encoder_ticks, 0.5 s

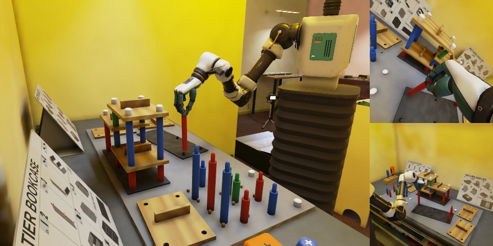R joints 17 26 109 8 -88 29, 504 -398 204, 8 -3 -100, 89 -44 8, 0, tips 15 39 124, 25 56 126, 6 51 125, -10 43 56, -22 41 51. Torso joints 447. Base. Camera 1281 143 450, -79 -54 -30, -57 82 1
2243,2347,3284,2136,1050,2383,0,15,39,124,25,56,126,6,51,125,-10,43,56,-22,41,51,447,0,0,2048

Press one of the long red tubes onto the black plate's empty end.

2213,2344,3281,2121,1100,2394,0,18,48,121,22,45,122,6,51,125,-10,43,56,-21,41,51,447,0,0,2048
